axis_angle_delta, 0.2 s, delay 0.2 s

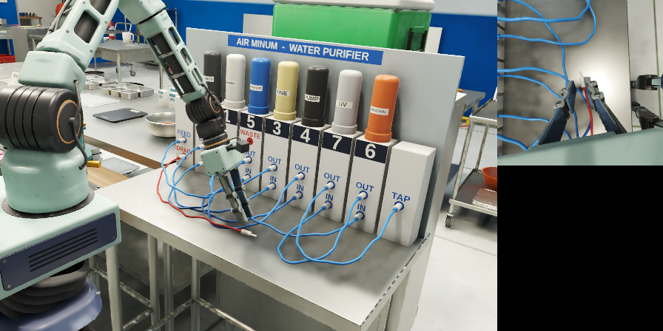R 464 -108 62, 9 -41 -91, -98 -22 0, 21. Base. Camera -316 -682 563, 76 55 -36, 60 -80 5

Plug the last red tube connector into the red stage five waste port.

position: -0.2 -1.4 -2.8; rotation: 0.92 0.15 0.35 2.9
base: 0.0 0.0 0.0
